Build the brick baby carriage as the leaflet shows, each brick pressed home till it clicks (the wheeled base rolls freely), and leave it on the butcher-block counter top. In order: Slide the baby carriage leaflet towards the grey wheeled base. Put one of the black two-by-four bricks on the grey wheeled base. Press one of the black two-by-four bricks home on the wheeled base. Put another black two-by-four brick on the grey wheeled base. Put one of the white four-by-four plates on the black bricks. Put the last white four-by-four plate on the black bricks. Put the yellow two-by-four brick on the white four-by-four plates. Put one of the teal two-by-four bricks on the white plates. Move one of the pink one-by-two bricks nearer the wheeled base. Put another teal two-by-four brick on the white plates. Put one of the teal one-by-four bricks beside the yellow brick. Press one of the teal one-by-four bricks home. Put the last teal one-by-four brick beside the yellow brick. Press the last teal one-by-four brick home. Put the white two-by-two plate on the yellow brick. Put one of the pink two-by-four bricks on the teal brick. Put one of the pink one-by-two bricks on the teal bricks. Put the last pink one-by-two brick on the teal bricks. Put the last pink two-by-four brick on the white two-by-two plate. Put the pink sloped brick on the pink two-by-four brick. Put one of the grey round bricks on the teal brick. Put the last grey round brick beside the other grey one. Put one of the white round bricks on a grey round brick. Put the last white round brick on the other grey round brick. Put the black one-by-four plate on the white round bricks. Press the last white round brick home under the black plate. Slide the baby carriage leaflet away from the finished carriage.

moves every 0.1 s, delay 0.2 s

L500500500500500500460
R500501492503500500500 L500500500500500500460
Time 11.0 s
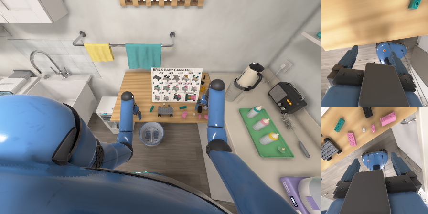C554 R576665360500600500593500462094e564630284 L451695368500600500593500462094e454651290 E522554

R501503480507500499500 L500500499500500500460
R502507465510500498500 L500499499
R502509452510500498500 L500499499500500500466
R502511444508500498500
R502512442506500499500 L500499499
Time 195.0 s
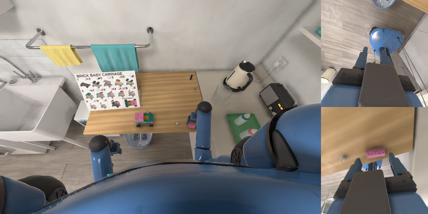C559 R563698331499600500599501486081e551653253 L433689282500600500599500516040e453647206 E490559

hold
hold
R500508500
R500516500
R500517500
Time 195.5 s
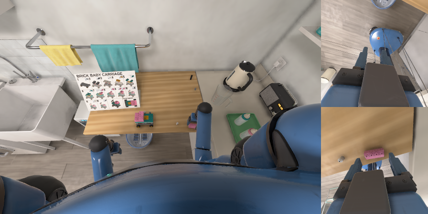C559 R563699330500600500599500485081e551653252 L433689282500600500599500516040e453647206 E490559

R499515500500500500460
R499509500500500500460
R500503500500500500460
R500501500500500500460
R500500500500500500490
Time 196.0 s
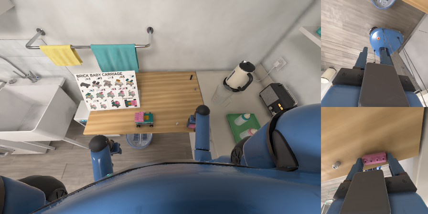C559 R563707330500600500599500485066e551653252 L433689282500600500599500516040e453647206 E490559

R500500500500500500490
R500500500500500500490
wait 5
R500487500
R498475501500501500500
R489474505500505500500
R479479509500510500500
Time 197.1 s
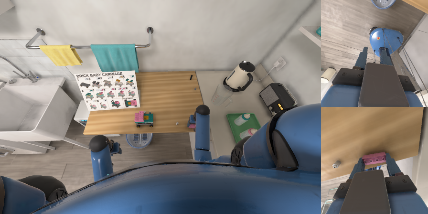C559 R563703331500600500599500485062e551653252 L433689282500600500599500516040e453647206 E490559

R466482515500516500500
R454483519500521500500
R447483520500523500500
R445482518500524501500
R443482515501524502500
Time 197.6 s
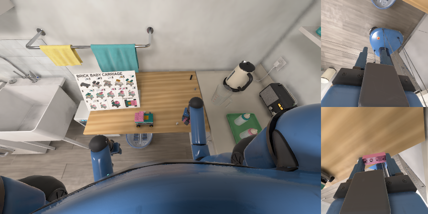C559 R548693337501600500593499462062e551653259 L433689282500600500599500516040e453647206 E490559

R442483514503524503500
R442483511504524503500
R441483508503523504500
R440484505502522504500
R440485503501522504500
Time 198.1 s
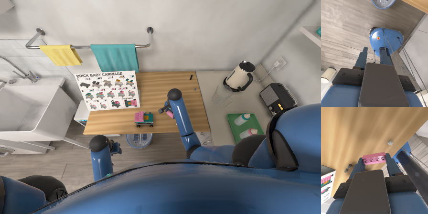C559 R517683345499600504566503425062e544651273 L433689282500600500599500516040e453647206 E490559

R440486499500522504500
R440487496499521503500
R441489492498520502500
R444491490497518501500
R452494489497515500500
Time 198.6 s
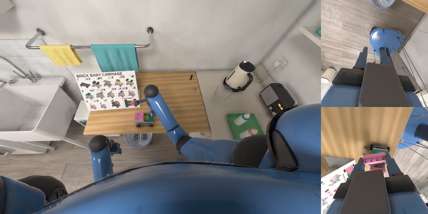C559 R481675346496600506526507404062e527644284 L433689282500600500599500516040e453647206 E490559

R461498490497512499500
R476504493497508498500
R488509496498504498500
R496507499
R500502500499500500500
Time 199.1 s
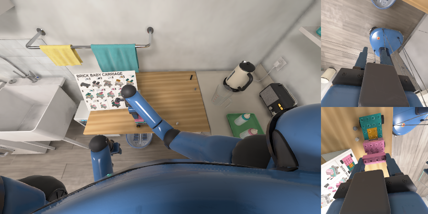C559 R461673341499600501503501400062e516639288 L433689282500600500599500516040e453647206 E490559

R501500500
hold
hold
hold
hold
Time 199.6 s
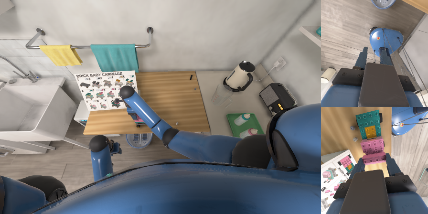C559 R459675341500600500502500400062e515638288 L433689282500600500599500516040e453647206 E490559

hold
hold
R500506500
R500511499500501500500
R501513499
R501511500
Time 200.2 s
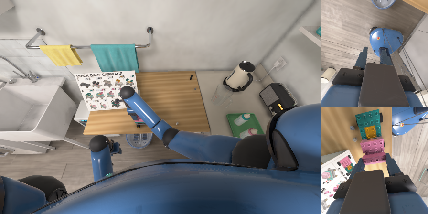C559 R459677341500600500502500400062e515638288 L433689282500600500599500516040e453647206 E490559

R501507500
R501504500
R501502500
R501501500
R500501500
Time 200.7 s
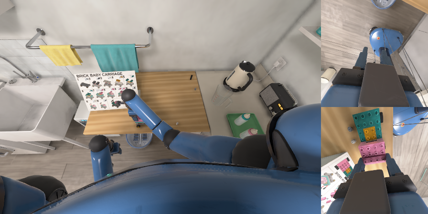C559 R460682341500600500501500400062e516639287 L433689282500600500599500516040e453647206 E490559

R500503500
R500506500
R500510500500500500500
R501514500
R502517500
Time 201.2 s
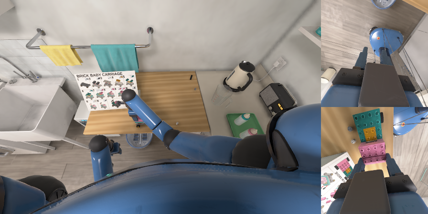C559 R459682342500600500502500400062e516639288 L433689282500600500599500516040e453647207 E490559

R502516500
hold
hold
R502507500
R502502500499500499514
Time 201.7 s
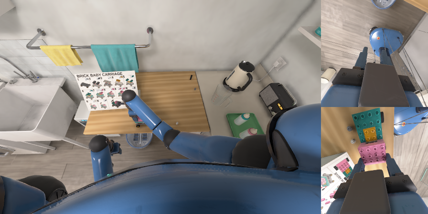C559 R459683342499600500502500400062e516639288 L433689282500600500599500516040e453647207 E490559

R501500500499500499513
hold
R500500499500500500500
hold
hold
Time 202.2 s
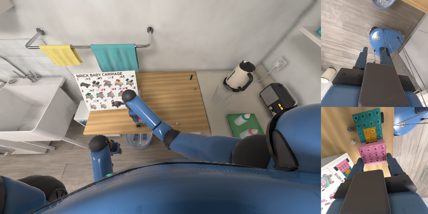C559 R460683341500600500502500400075e517639287 L433689282500600500599500516040e453647206 E490559

R500498500
R500489501
R500480501500499500460
R503480502500494500460
R506485504500488500465
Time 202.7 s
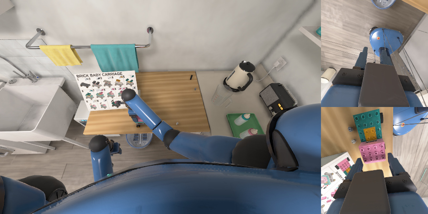C559 R460680341500600500502500400069e516639287 L433689282500600500599500516040e453647206 E490559

R510492509500479500500
R514497513500470500500
R517500515500464500500
R519502516500461500500
R519503516500460500500
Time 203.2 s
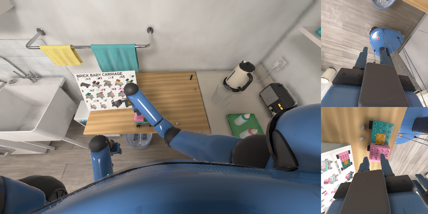C559 R466674347500600500547500412026e518639290 L433689282500600500599500516040e453647206 E490559

R518507516500460499500
R517518515500462499500
R516529514500464500500
R516538514500466500500
R515542513501468500500
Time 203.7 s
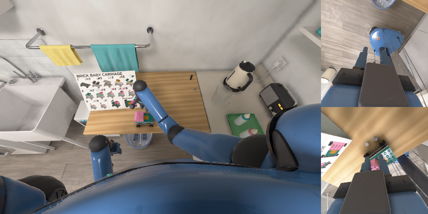C559 R475681354500600499592499460026e522639292 L433689282500600500599500516040e453647206 E490559

R510536509501477500500
R505525505500488500500
R502513501500495501500
hold
R500500500501500500500
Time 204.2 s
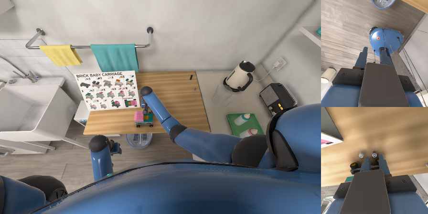C559 R481699359500600499600500502026e525640293 L433689282500600500599500516040e453647206 E490559

R500499500
hold
hold
hold
R500508500
R500515501
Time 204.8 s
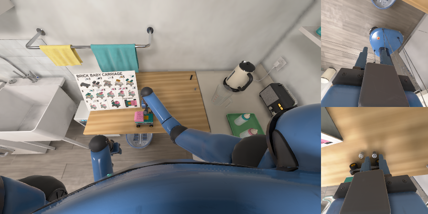C559 R481699359500600500600500502026e525640293 L433689282500600500599500516040e453647206 E490559

R500517501
R500514500500500500473
R500509500
hold
R500500500
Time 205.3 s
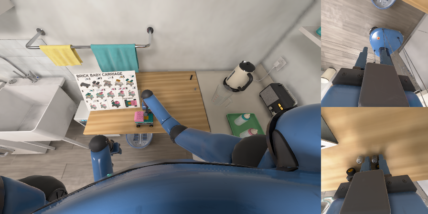C559 R481706359500600500600500502025e525640293 L433689282500600500599500516040e453647206 E490559

hold
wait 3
R500486500
R501472499
R503464494
R505461487
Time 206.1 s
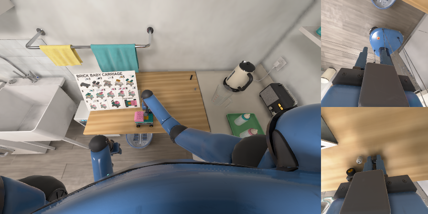C559 R481704360500600500600500502014e525640293 L433689282500600500599500516040e453647206 E490559

R508461480
R510465476
R509477479
R506490485
R503504492
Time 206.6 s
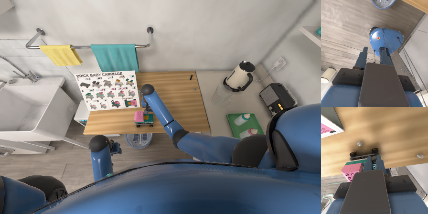C559 R484684352500600501600500502014e528643287 L433689282500600500599500516040e453647206 E490559

R501513498
R500511500
hold
hold
hold
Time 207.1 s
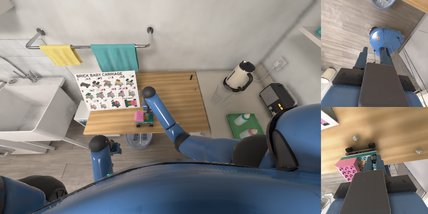C559 R486685348500600500600500502014e530645284 L433689282500600500599500516040e453647206 E490559

hold
hold
hold
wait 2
R500500500
R500502500
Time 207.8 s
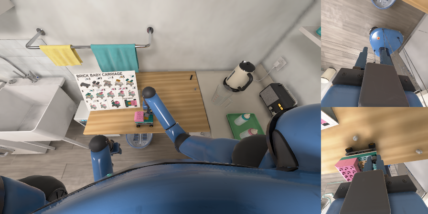C559 R486685348500600500600500502014e530645284 L433689282500600500599500516040e453647206 E490559

R500503500
R500503499
hold
R500501500
R500501500
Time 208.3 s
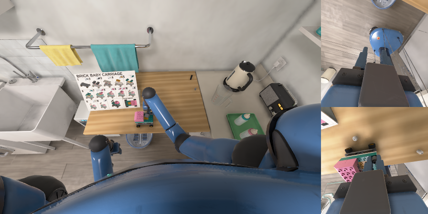C559 R486686347500600500600500502014e530645284 L433689282500600500599500516040e453647206 E490559

R500501500
R500502500
R500502500
R500502500
R500503500
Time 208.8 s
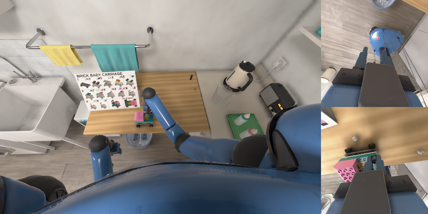C559 R485687348500600500600500502014e530645284 L433689282500600500599500516040e453647206 E490559

R501504500
R501504500
R500504500
hold
hold
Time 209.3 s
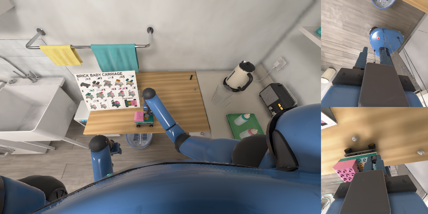C559 R486688348500600500600500502014e530645284 L433689282500600500599500516040e453647206 E490559

hold
R501502500
R501501500500500500515
R500500500500500500510
R500500500
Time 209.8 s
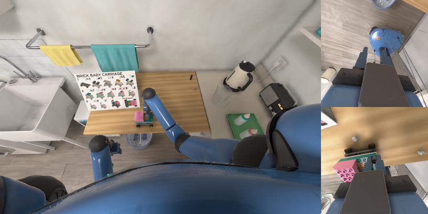C559 R486687348500600500600500502014e530645284 L433689282500600500599500516040e453647206 E490559

hold
hold
hold
R500498500
R500490500
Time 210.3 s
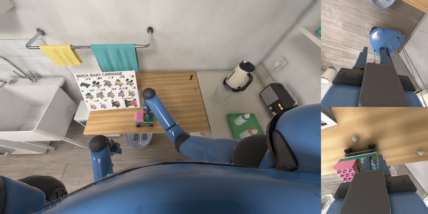C559 R486688348500600500600500502024e531645284 L433689282500600500599500516040e453647206 E490559

R501482500500500500509
R506481499501500501500
R513485497502501501500
R527493494503503501500
R540500492504504502500
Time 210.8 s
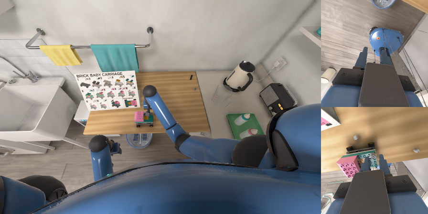C559 R488681347499600501600501502033e531645284 L433689282500600500599500516040e453647206 E490559

R550504490503505501500
R556505489502506500500
R558506488502506499500
R557507488501506498500
R557508488499506498500
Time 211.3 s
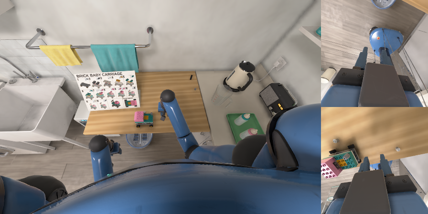C559 R512681342497600507600503492033e543651271 L433689282500600500599500516040e453647206 E490559

R557509487498506498500
R557511487499506498500
R556512488500506498500
R552511489501505498500
R544510491501505499500
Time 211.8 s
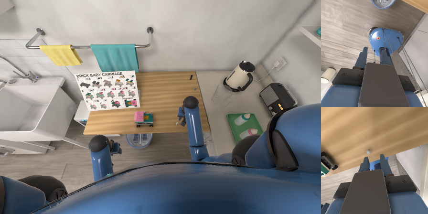C559 R544686334500600506598501481033e551653256 L433689282500600500599500516040e453647206 E490559

R533507494501504499500
R521505496
R510503499501501499500
R503501500
hold
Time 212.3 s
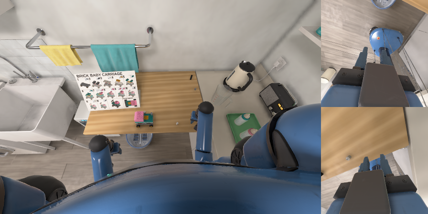C559 R562690330501600508597501475033e551653250 L433689282500600500599500516040e453647206 E490559

hold
B500500501
B504497507
B511493519
B518488534
B525484546
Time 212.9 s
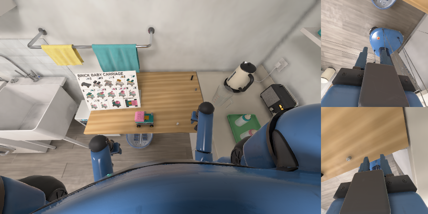C559 R563690331502600509597500474033e551653249 L433689282500600500599500516040e453647207 E490559

B531480556
B535478564
B537477569
B539476571
B539476570
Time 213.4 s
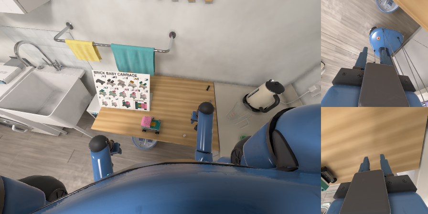C559 R562691330502600508597500474033e549653245 L433689282500600500599500516040e451647205 E490559

B537477568
R500500500 B533480562
B528482553
B522486541
B515490528
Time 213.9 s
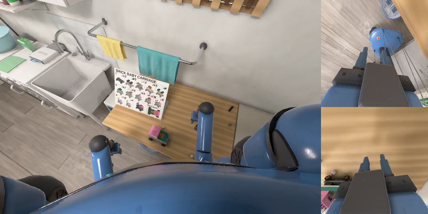C559 R563691330502600508597500474033e550653245 L433689281500600500599500516040e451647205 E490559

B507495515
hold
hold
hold
hold
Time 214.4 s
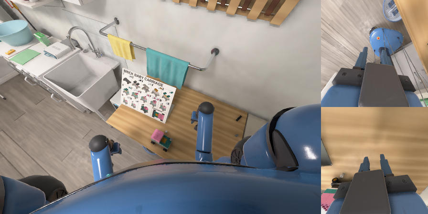C559 R563691330502600508597500474033e551653249 L433689281500600500599500516040e453647206 E490559

hold
hold
hold
hold
hold
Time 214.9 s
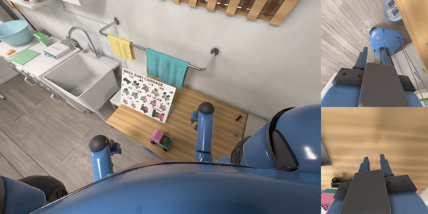C559 R563691330502600508597500474033e550653248 L433689281500600500599500516040e453647206 E490559

E489503
E464509
E433516
E411521
E407522
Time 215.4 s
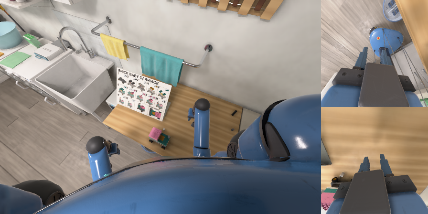C560 R554690336501600509598500482033e549652254 L429688276500600500597500524040e455647203 E485560

E424518
hold
hold
hold
hold
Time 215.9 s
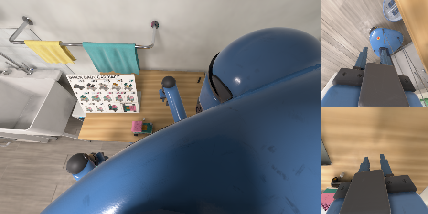C566 R510689350498600508598500522033e537651273 L418687247500600500580500560040e471645189 E462566

hold
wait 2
R515499504500502500500
R531499509501503500500
R545499513502504500500
R556499516502506500500
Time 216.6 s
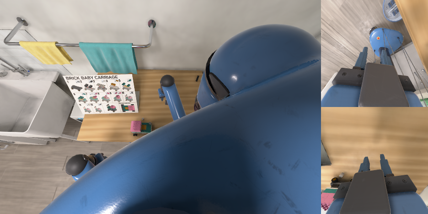C566 R512688351498600508598500522033e537651273 L418687246500600500579500561040e471645189 E462566

R561500517502507500500
R562502518502507500500
R563503518502506500500
R563504518502506499500
R563506519502507499500
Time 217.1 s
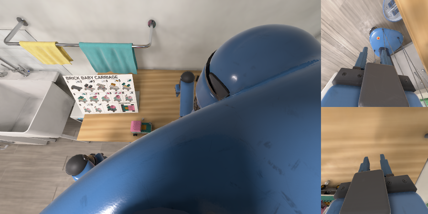C566 R545689360497599512599501510033e535651278 L418687246500600500579500561040e471645189 E462566

R562507518502507499500
R557507516502506499500
R548507514502505499500
R532510510502504499500
R518512505
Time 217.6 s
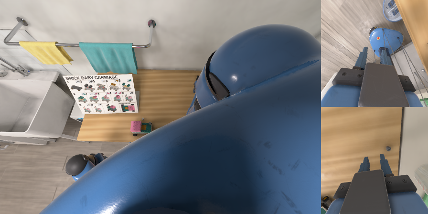C566 R575692368499599516600501500033e541650289 L418687246500600500579500561040e471645189 E462566

R507508502
hold
R500500500500500499500
R500500500
hold
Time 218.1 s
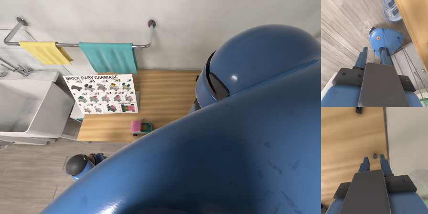C566 R585697371500599517600501496033e544649293 L418687246500600500579500561040e471645189 E462566

hold
R500507501
R500514501
R500516500
R500514500500500500466
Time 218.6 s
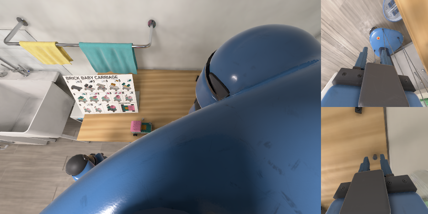C566 R585699371500599517600500496033e544649293 L418687246500600500579500561040e471645189 E462566

R500509500
R500504500
hold
hold
hold
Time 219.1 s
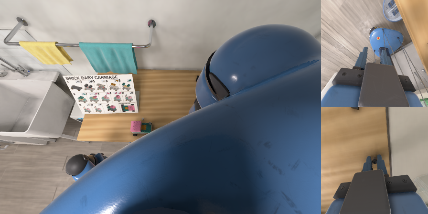C566 R585704371500599517600500496014e544649292 L418687246500600500579500561040e471645189 E462566

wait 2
R500486499
R497474499500499500500
R486476498500497500500
R474484497500494500500
R458488496500490500500
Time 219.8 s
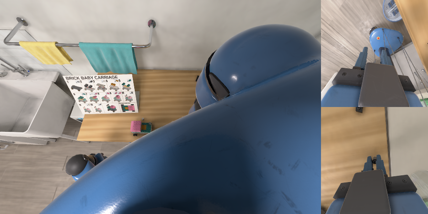C566 R582696371500599517600500498014e543650292 L418687246500600500579500561040e471645189 E462566

R445490494500487500500
R439491491500485501500
R438491488500484501500
R438491485500484501500
R438490483500483501500
